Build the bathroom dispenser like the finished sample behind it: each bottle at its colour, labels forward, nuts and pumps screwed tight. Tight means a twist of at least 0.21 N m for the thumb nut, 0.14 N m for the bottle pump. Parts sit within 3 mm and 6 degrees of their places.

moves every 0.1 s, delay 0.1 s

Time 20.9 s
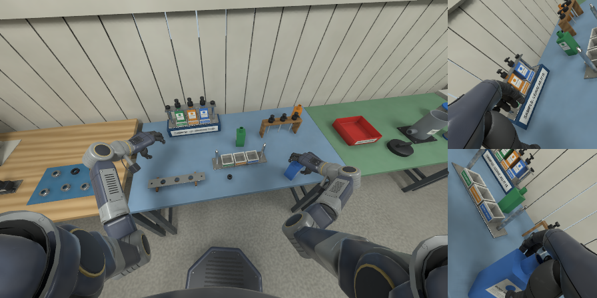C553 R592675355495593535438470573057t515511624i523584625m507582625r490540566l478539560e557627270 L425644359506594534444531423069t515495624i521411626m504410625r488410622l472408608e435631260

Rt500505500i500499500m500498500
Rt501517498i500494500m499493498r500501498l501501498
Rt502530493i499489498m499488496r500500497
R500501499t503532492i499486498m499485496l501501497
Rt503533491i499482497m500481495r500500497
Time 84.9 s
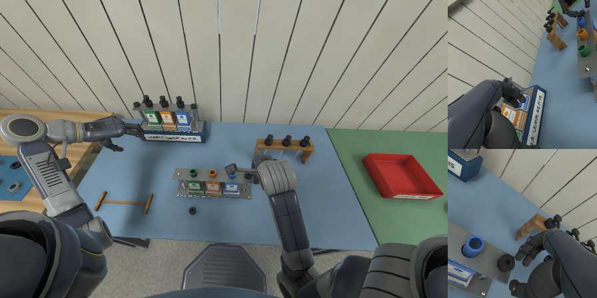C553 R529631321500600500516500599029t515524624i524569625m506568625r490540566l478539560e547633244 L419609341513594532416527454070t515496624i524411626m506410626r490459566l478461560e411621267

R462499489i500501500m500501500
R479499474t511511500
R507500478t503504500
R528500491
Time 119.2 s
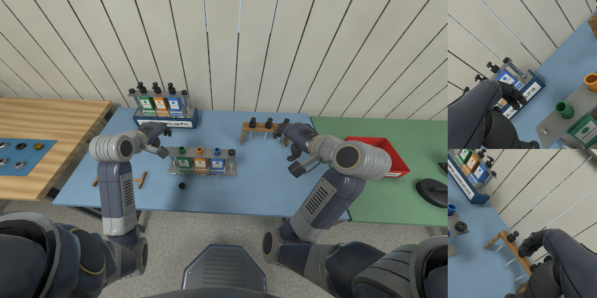C553 R551605332498595532462470587070t515504624i524589625m506589626r490540566l479539560e541629264 L444619348498596527481526405060t515491624i524415626m506416625r490460566l479461559e436632256

R525507509502483498500 L515503473501483493500
R523507507502486500500 L514504470500483494500
R518507505501489501500e507493515 L513506468500483494500
R509504503e502495509 L512512470498482495500
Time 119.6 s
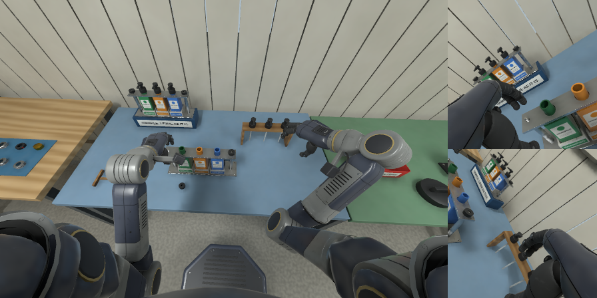C553 R562608336492594534439469573070t515504624i524589625m506589626r490540566l479539560e546625275 L451621335501596528513528405060t515491624i524415626m506416625r490460566l479461559e451633237

Re500499503 L509520475496482496500
R500500499500500499500 L507529482493484497500
L505536487490485497500
L503541493488486498500e502500501
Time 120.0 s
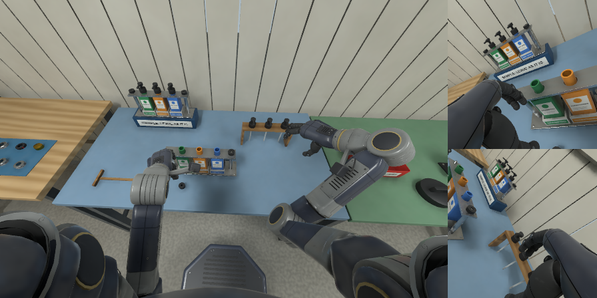C553 R564609337491594533436469571070t515504624i524589625m506589626r490540566l479539560e546624276 L455630326501597523536521409060t515491624i524415626m506416625r490460566l479461559e455631227

L501543498487488499500e498503510
R499499499 L500538500488490500500e494504514
L499528500491493500500e493503513
L499515500495497500500
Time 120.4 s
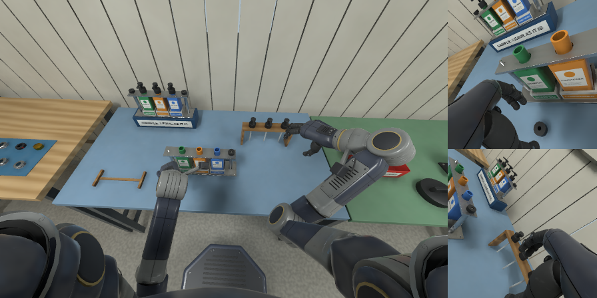C553 R564609337491594533436469571070t515504624i524589625m506589626r490540566l479539560e546624276 L456648323500600505554504416060t515491624i524415626m506416625r490460566l479461559e455631229

hold
L500499499500500500500
hold
hold
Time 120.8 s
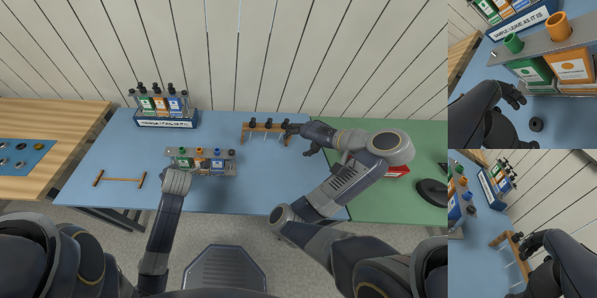C553 R564609337491594533436469571070t515504624i524589625m506590626r490540566l479539560e546624276 L456652323500600500556500417060t515491624i524415626m506416625r490460566l479461559e454632231

hold
R499500500 L499500499
R498500500
hold
L499499500
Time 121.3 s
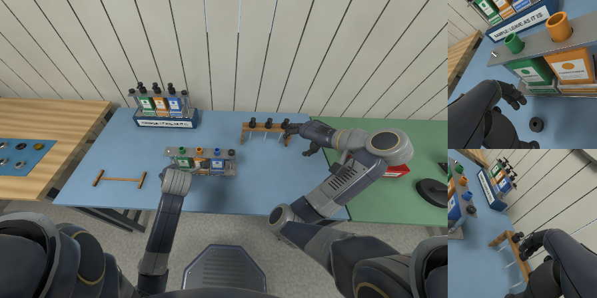C553 R563609338491594533436469571070t515504624i524589625m506589626r490540566l479539560e546624276 L456652324500600500556500417060t515491624i524415626m506416625r490460566l479461559e454632231

hold
L500500499
L500503499t500492500i500507500m500508500
L499509500t500488500i500511500m500512500
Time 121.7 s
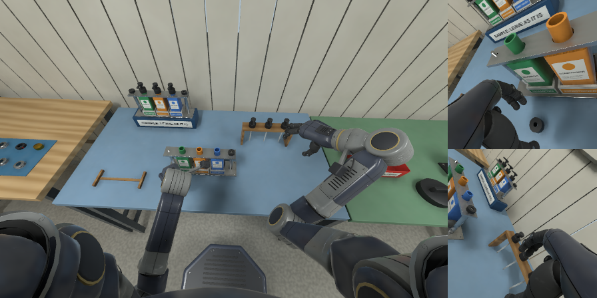C553 R563609338492594533436469571070t515504624i524589625m506590626r490540566l479539560e546624276 L456652324500600500556500417060t515490624i524415626m506416625r490460566l479461559e454632231

L498514501t500488500i500511500m500512500
L499516501t500489500i500513500m500512500
L499516500t500490500i500514500m500512500
L499515499t500490500i500509500m500507500
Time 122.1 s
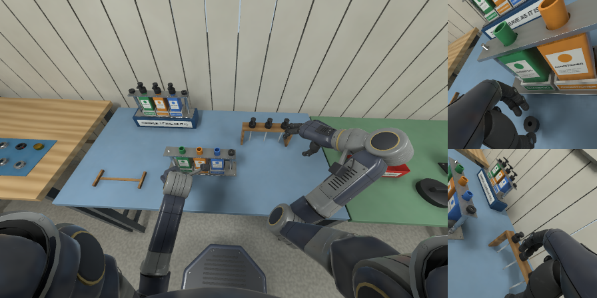C553 R563609338492594533436469571070t515504624i524589625m506590626r490540566l479539560e546624276 L455659324500600500556500417027t515475625i524433626m506434626r490460566l479461559e456631228

L500511499t500496500i500507500m500506500
Lt501495499i499505499m500503499
Lt502483494i498511496m500508496r500499498l500500498
Lt504471489i497515494m500512494r500500497
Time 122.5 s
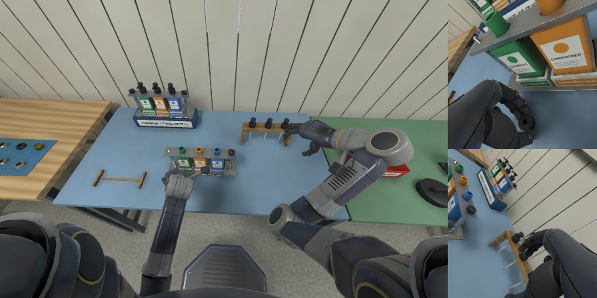C553 R563609338492594533436469571070t515504624i524589625m506589626r490540566l479539560e546624276 L455662325500600501556501417021t515473625i524437626m506438626r490460566l479461559e457631227

Lt504471488i498515494m500512494l501500497
Lt504470488i498517494m499512495r500500497
Lm499513494r500500497l501499498
Ll500500498
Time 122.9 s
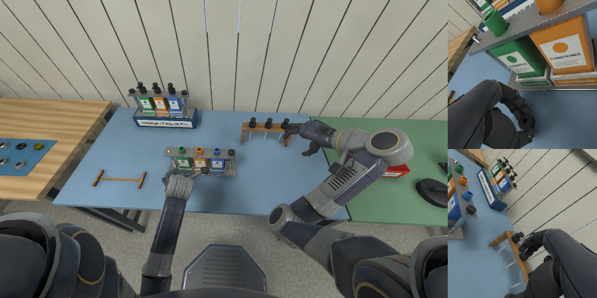C553 R563609338491594533436469571070t515504624i524589625m506590626r490540566l479539560e546624276 L455662324500600500556500417018t515471624i525437626m506438625r490460563l479461556e457631227

Lr500500497l500500498
Lt504473489i496516494m500512495l500500498
Lt503474490m499511495r500499497l500499498
L500492499t503476491i497515495l500499498
L500477499m499510495r500499498l500499498
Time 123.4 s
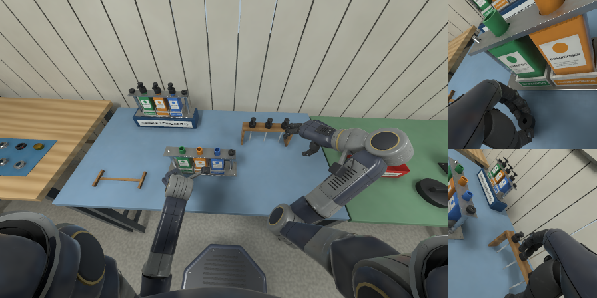C553 R563609338491594533436469571070t515504624i524589625m506590626r490540566l479539560e546624276 L455661324500600500556500417018t515471624i523437626m505439625r490460558l478459553e456631227

L499462499500502500500t503475491r500499498
L499452499500504500500i497516494l500499499
L499447501500505500500
L498446503500507500500r500498499
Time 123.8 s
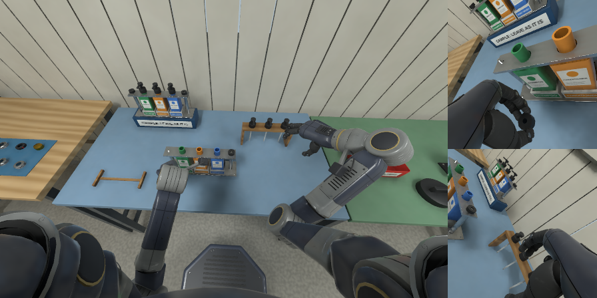C553 R563609338491594533436469571070t515504624i524589625m506590626r490540566l479539560e546624276 L455644324500600501553501415018t515471624i524437626m505439624r490459557l478458551e451633234

L495452510500511500500t503474490m500511496
L490461520499515500500
L486474529499517500500e467488547
L483488534500518500500
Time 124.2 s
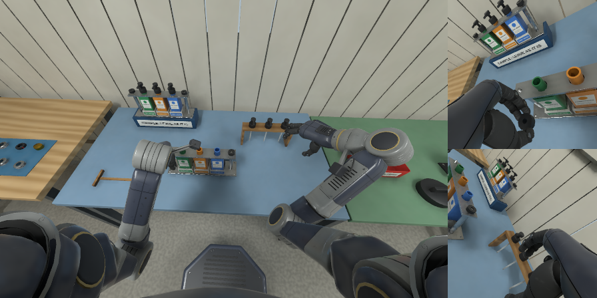C553 R563609337491594533436469571070t515504624i524589625m506590626r490540566l479539560e546624276 L452625331500600501536501407018t515471624i523437626m506439625r490457556l478458551e437632259

L483498534500518500500
L485502531501516500500
L488505526501513500500
L491507518501509500500
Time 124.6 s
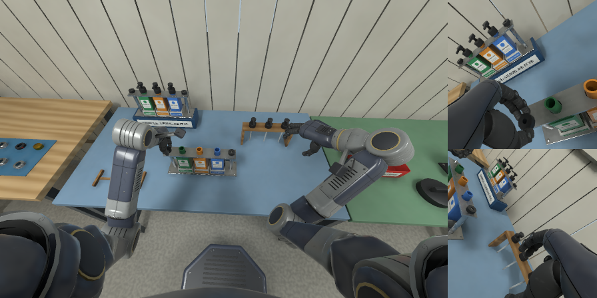C553 R563609337492594533436469571070t515504624i524589625m506590626r490540566l479539560e546624276 L446624346499600500511500401018t515471624i523437626m506439625r490457556l478458551e428627268

L495506510501505500500t503475491m500510495
L498503503
hold
hold
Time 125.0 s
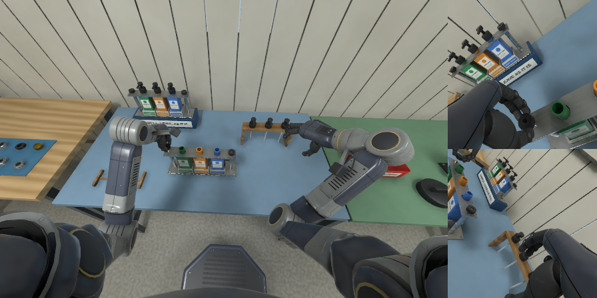C553 R563609337492594533436469571070t515504624i524589625m506589626r490540566l479539560e546624276 L444626350499600501504501400018t515471624i523437626m506439625r490457556l478458551e426627269

L500499499
L500501500
L500504500
L500506499
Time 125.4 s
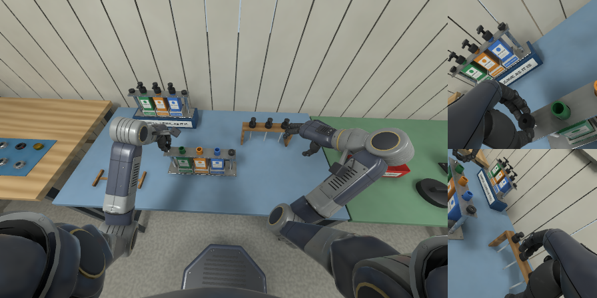C553 R563609337492594533436469571070t515504624i524589625m506590626r490540566l479539560e546624276 L444627350499600501505501400018t515471624i523437626m506439625r490457556l478458551e426627269

L500506499
L500506499
L500506499
L500504499
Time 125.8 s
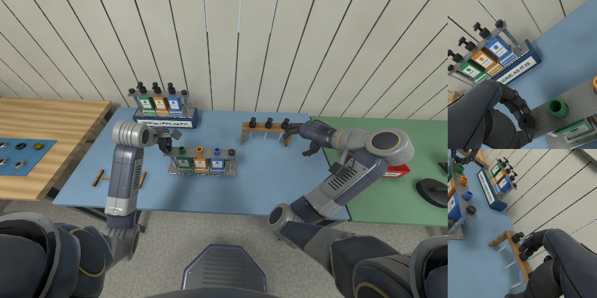C553 R563609337492594533436469571070t515504624i524589625m506590626r490540566l479539560e546624276 L444630350499600501505501400018t515471624i523437626m506439624r490457556l478458551e427628267

hold
Lt503473490m500510496
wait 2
Lt501486496i499508497m500505498
Lt500501500i500501500m500501500
Lt500502500i500499500m500499500
Lt500502500i500497500m500497500
Lt500503500i500496500m500496500
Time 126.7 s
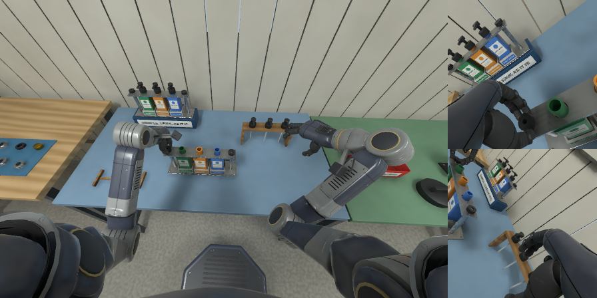C553 R563609337492594533436469571070t515504624i524589625m506590626r490540566l479539560e546624276 L443630350499600501505501400021t515473624i523436626m506438625r490457556l478458551e428628266

Lt500503500i500495500m500494500r500501502l500501501
Lr500503503l500500503
Lt500501500r500502506l500501504
Lr500501504l501503504
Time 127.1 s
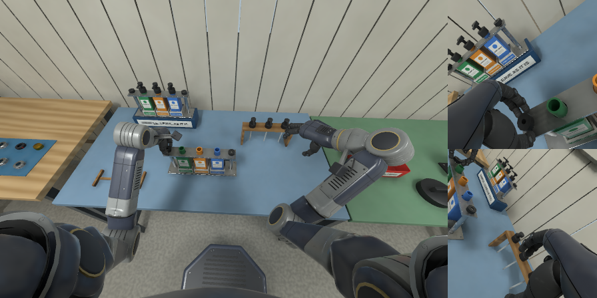C553 R563609337492594533436469571070t515504624i524589625m506589626r490540566l479539560e546624276 L444630350499600501505501400030t515476624i523431626m506431625r490459558l478459553e428628266

L500500499t500499500r500500503l501502505
L494501503499500499500r500500502
L482500510r500500502
L479499503r500500502l500500502
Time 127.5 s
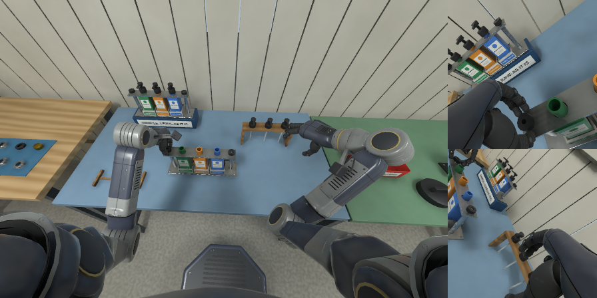C553 R563609337492594533436469571070t515504624i524589625m506589626r490540566l479539560e546624276 L441631351500600500504500400031t515477624i523430626m506431625r490460563l479461558e426627267

L487499481r500500502
L503500474r500500502
L521499489r500500502
L532499501e500498507
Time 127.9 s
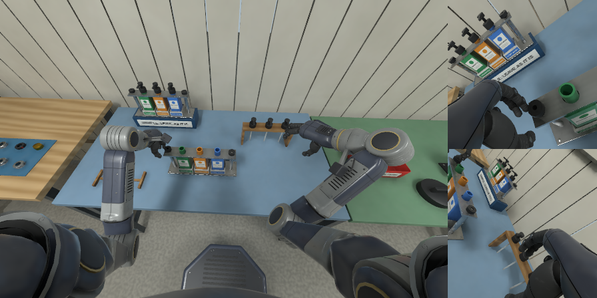C553 R563609337492594533436469571070t515504624i524589625m506590626r490540566l479539560e546624276 L438631346500600500506500400031t515476624i523428626m506431625r490460565l478461560e430630262

R501500500 L540500499i501506499e501498507
L530500504i501509498e499497511
L513500519i501503499m501508499
L486499524
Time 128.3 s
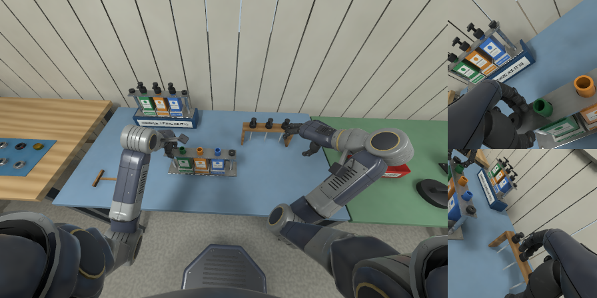C553 R563609337492594533436469571070t515504624i524589625m506590626r490540566l479539560e546624275 L450631349500600500505500400030t515476624i523432625m506430625r490460566l478461560e428628268

L462500512i500499500
L459500492i500499501
L471500474501499501500t492495500m500499500
L496501474t493493499
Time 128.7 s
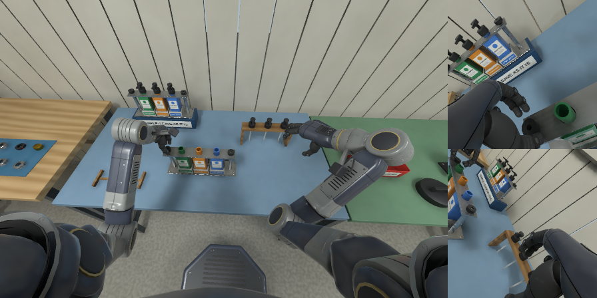C553 R563609337491594533436469571070t515504624i524589625m506589626r490540566l479539560e545624276 L439631352500600499505499400035t520482625i524431625m506431625r490460566l478461560e425627267

L519500490t499498500
L533499500
L541500498i501503499
L530499503i500508498e498497511
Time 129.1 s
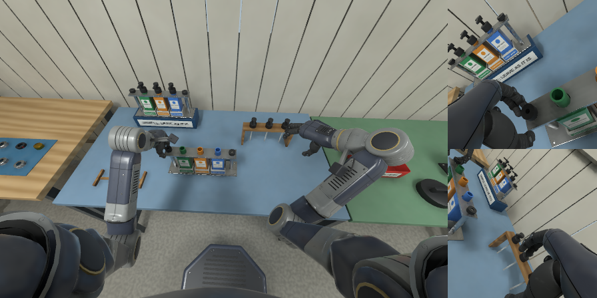C553 R563609337492594533436469571070t515504624i524589625m506589626r490540566l479539560e547624276 L444631347500600500506500400033t515475624i524424627m506429626r490460566l478461560e430629263

L512499519i500502499m500508498e489491521
L485499524e487491518
L462500512m500501500e489496501
L460500491e495503485
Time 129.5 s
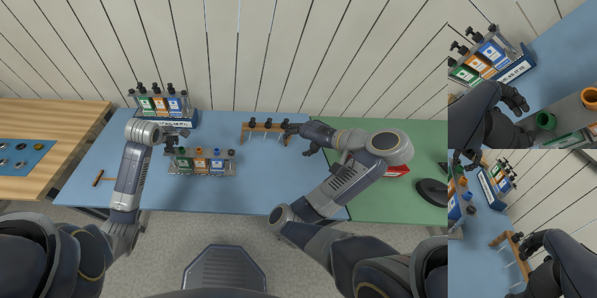C553 R563609337491594533436469571070t515504624i524589625m506590626r490540566l479539560e545624276 L447631354500600500505500400029t515475625i524431625m506431625r490460566l478461560e426627270

L471500473t492496499
L496501474t492492499
L519500490t498498500
L533499500
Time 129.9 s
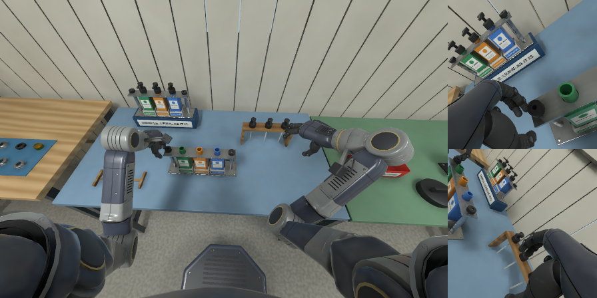C553 R563609337492594533436469571070t515504624i524589625m506590626r490540566l479539560e546624276 L438631347500600500505500400030t516476624i524431625m506431625r490460566l478461560e429629262

L541500498t501501500i501503500
L531500504i500508500
L513500519i500503500m501508498
L485499523i500501500
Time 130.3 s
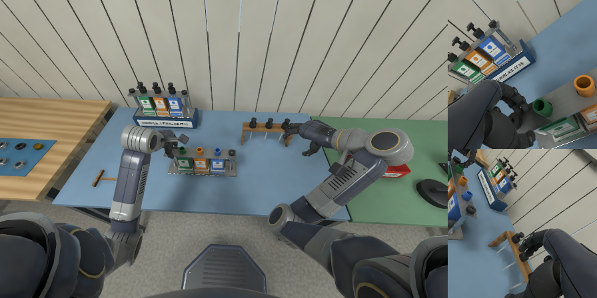C553 R563609337492594533436469571070t515504624i524589625m506589626r490540566l479539560e546624276 L450631349500600500505500400030t515476624i524431626m506430626r490460566l478461560e428628268

L462499512i500499500m500501500
L460500492m500499500
L471500473t492495499e503508475
L496500474t493492499
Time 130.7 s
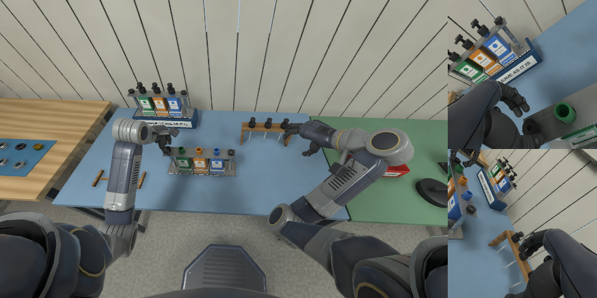C553 R563609337491594533436469571070t515504624i524589625m506589626r490540566l479539560e545624276 L439631352500600500505500400036t521482625i524431626m506431625r490460566l478461560e426627267

L520499490t498498500
L533499500
L541500498i501504499
L530500504i500508499
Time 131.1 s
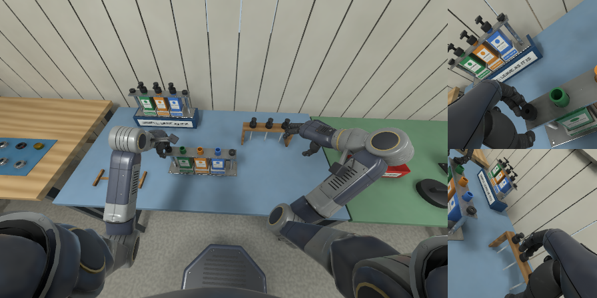C553 R563609337492594533436469571070t515504624i524589625m506590626r490540566l479539560e546624275 L445631347500600501506501400034t514476625i524427626m506426626r490460566l478461560e430629263

L512500519m500508499
L485499523i500501500
L462500512i500499500m500501500
L460500492
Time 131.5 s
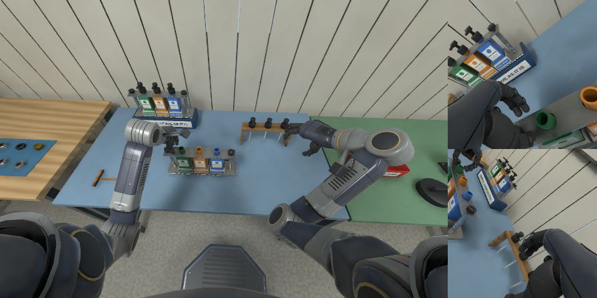C553 R563609337491594533436469571070t515504624i524589625m506589626r490540566l479539560e545624276 L447631354500600500505500400029t515476625i524432625m506431625r490460566l478461560e426627270

L471500474t492494499
L496500474t494492499
L519499490t499498499e504502496
L532499500e500498506
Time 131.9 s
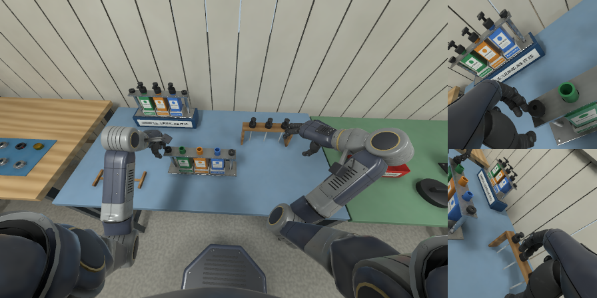C553 R563609337492594533436469571070t515504624i524589625m506590626r490540566l479539560e546624276 L438631347501600500505500400030t515476625i524430625m506431625r490460566l478461560e429630262

L541500498e503499507
L531500503i501508499e500498512
L512500519e492492521
L486499524i500501500m500503499e488491518
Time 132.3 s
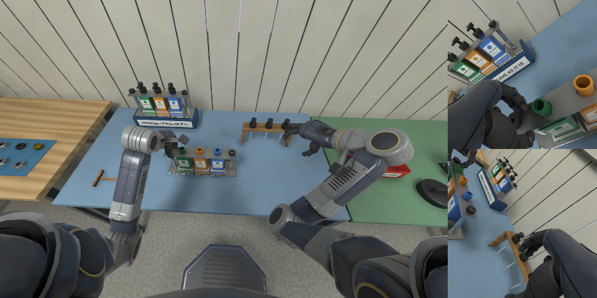C553 R563609337492594533436469571070t515504624i524589625m506590626r490540566l479539560e546624275 L450631347500600500505500400031t515475624i524430625m506428626r490460566l478461560e429629265

L462500512i500499500e489496502
L459500492e495503486
L470499474t492496500
L496500474t492492499
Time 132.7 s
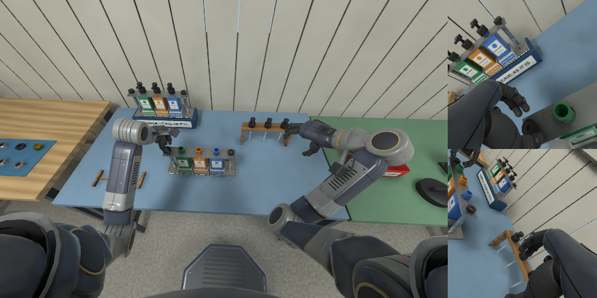C553 R563609337491594533436469571070t515504624i524589625m506589626r490540566l479539560e545624276 L439631352500600500505500400036t521482625i524431625m506431625r490460566l478461560e424627267

L519500490t498498500
L533500500t499500500
L541500498
L530500503i500508499m500501500
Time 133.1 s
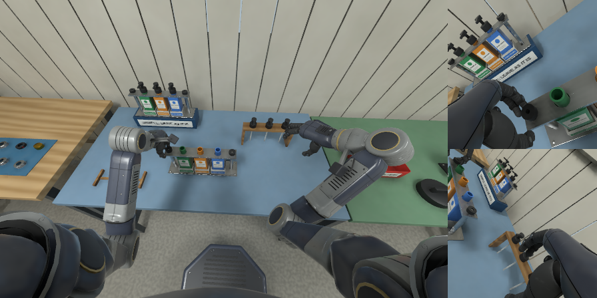C553 R563609337492594533436469571070t515504624i524589625m506589626r490540566l479539560e546624275 L445631347500600501506501400034t514475624i524427626m506426626r490460566l478461560e430629263

L512500519i500503499
L492499519i500501500m500503499
L480499500i500499500m500501500
L480500489
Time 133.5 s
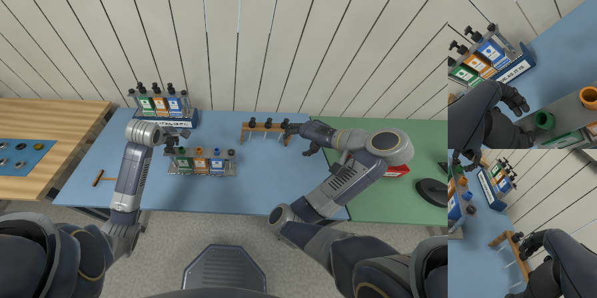C553 R563609337491594533436469571070t515504624i524589625m506590626r490540566l479539560e545624276 L448631353500600500505500400029t515476624i524432625m506431625r490460566l478461560e427627269

L490499491
Lm500499500
hold
hold
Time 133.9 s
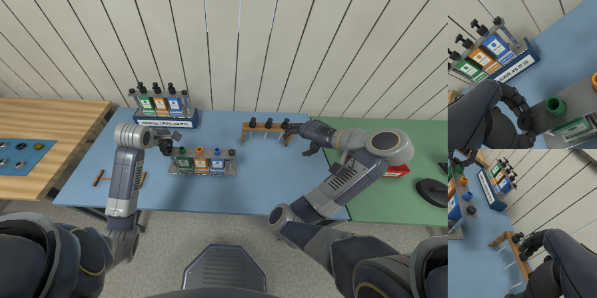C553 R563609337492594533436469571070t515504624i524589625m506589626r490540566l479539560e546624276 L444631350500600500505500400030t515476624i524431625m506431625r490460566l478461560e428628266

L488500507e491496504
L477499510
L481499492
L494500474
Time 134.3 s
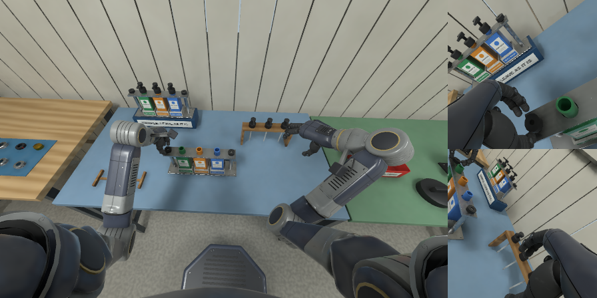C553 R563609337492594533436469571070t515504624i524589625m506589626r490540566l479539560e546624276 L438631352500600500505500400031t515477624i524431625m506430625r490460566l478461560e425628265

L512499481
L528499497
L537500501
L538500499i501508499
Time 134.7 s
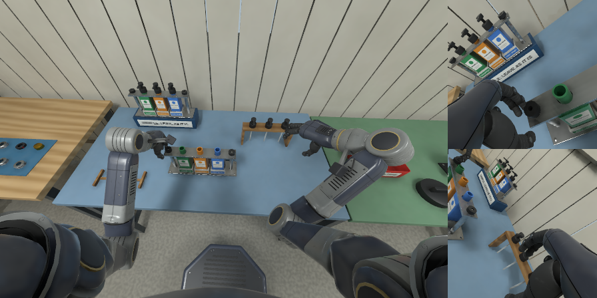C553 R563609337492594533436469571070t515504624i524589625m506590626r490540566l479539560e546624276 L441631347500600501506501400034t515476624i523424626m506430625r490460566l478461560e429629263

L522500511m501506499
L499499524i500501500m500508498
L473499518m500502499e486493509
L457500501m500499500e489499492
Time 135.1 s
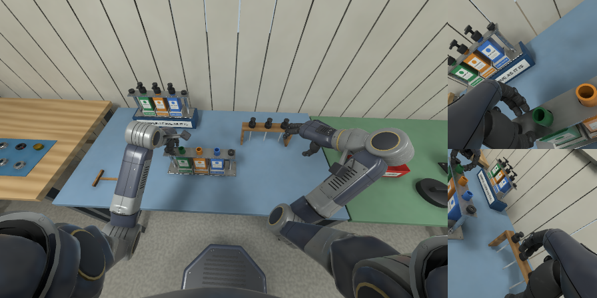C553 R563609337491594533436469571070t515504624i524589625m506589626r490540566l479539560e545624276 L449631353500600500505500400030t515476624i524432625m506431625r490460566l478461560e427627269

L464500483m500499501
L483500476t492491499
L510500484t498497499
L527499497t500499500
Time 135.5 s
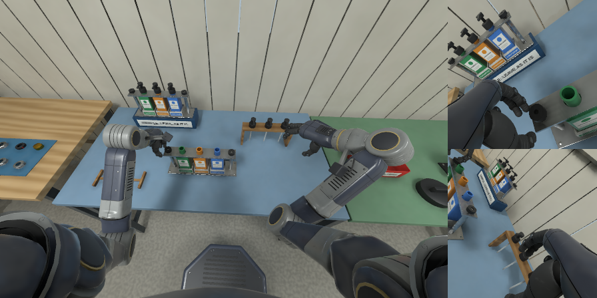C553 R563609337492594533436469571070t515504624i524589625m506589626r490540566l479539560e546624276 L437632348500600500505500400030t515477624i524431625m506431625r490460566l478461560e427629262

L536500501
L536500500
L521500508i500503500
L505500519m501505498
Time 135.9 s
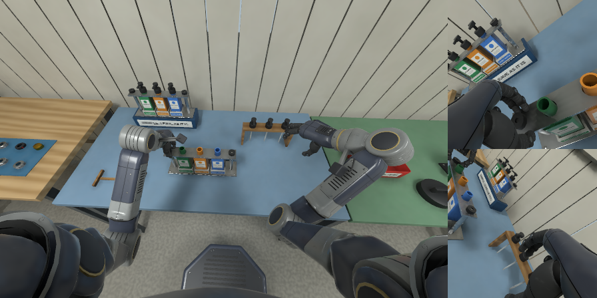C553 R563609337492594533436469571070t515504624i524589625m506590626r490540566l479539560e546624275 L448632348499600500507500400032t515476624i524430625m504426627r490460566l478461560e429629264

L484499515i500499500m503502499
L462499502m501500500e489499493
L465499486t496498500m501499500
L481500477t492493499
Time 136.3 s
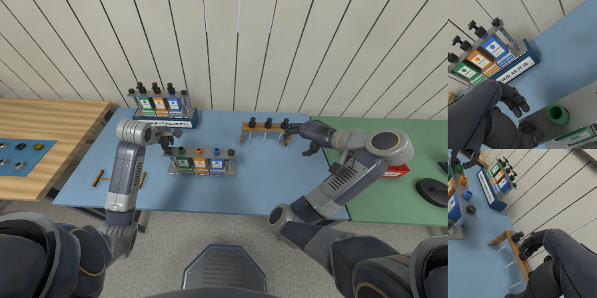C553 R563609337491594533436469571070t515504624i524589625m506589626r490540566l479539560e545624276 L441632353500600499505499400036t523482625i524431625m506432625r490460566l478461560e424627267

L508500484
L527499497
L536499501
L536500500i501506499
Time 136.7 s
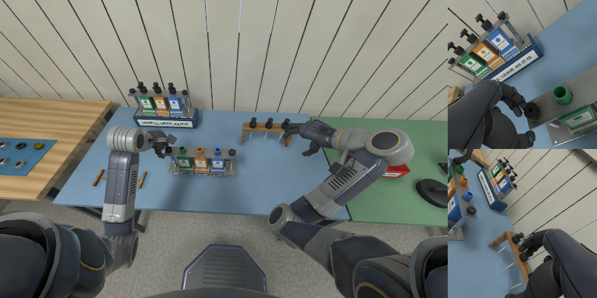C553 R563609337492594533436469571070t515504624i524589625m506590626r490540566l479539560e547624276 L442632348500600501506501400032t515475624i523426626m507431625r490460566l478461560e429629263

L521500509
L499499520i500501500m500504500
L473499515m500501500
L457500501e489499492
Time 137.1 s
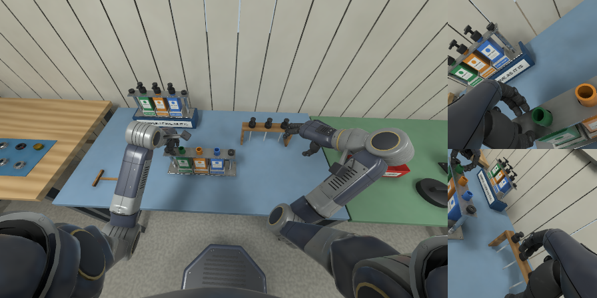C553 R563609337491594533436469571070t515504624i524589625m506589626r490540566l479539560e545624276 L448632353500600500505500400029t515475624i524431625m507431625r490460566l478461560e426627269

L464500485
L479500476
L508500484
L527499498
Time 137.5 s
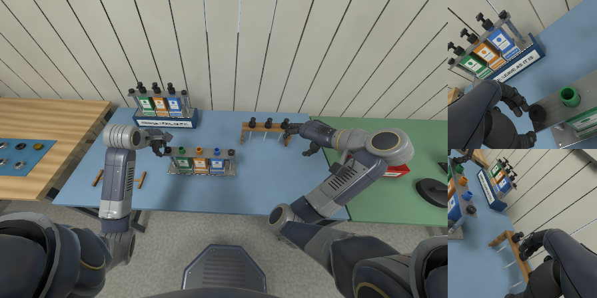C553 R563609337492594533436469571070t515504624i524589625m506589626r490540566l479539560e546624276 L437632348500600500505500400030t515476624i524431625m507431625r490460566l478461560e427629262

L537499501
L538500499
L522499508
L501499519m500504499
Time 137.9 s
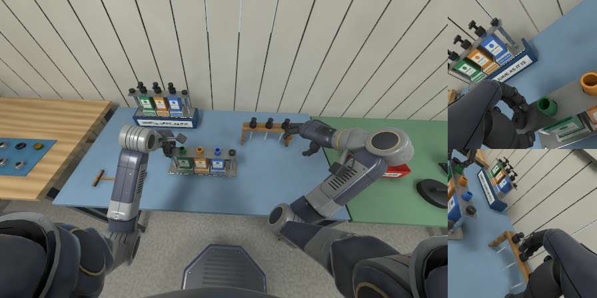C553 R563609337492594533436469571070t515504624i524589625m506590626r490540566l479539560e546624275 L450632348500600500505500400030t515476624i524431625m506429625r490460566l478461560e428628266

L483500511m500501500
L475501495
L482500491
L492500496
